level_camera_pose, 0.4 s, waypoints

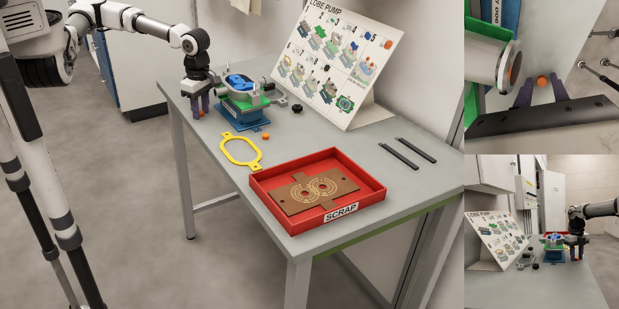R -115 621 1089, -1 100 0, -57 0 -82, 36. Camera 633, -2 58 81, 100 3 0
R471655522499600500443500418036

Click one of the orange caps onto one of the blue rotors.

R471655522500600500444500417000
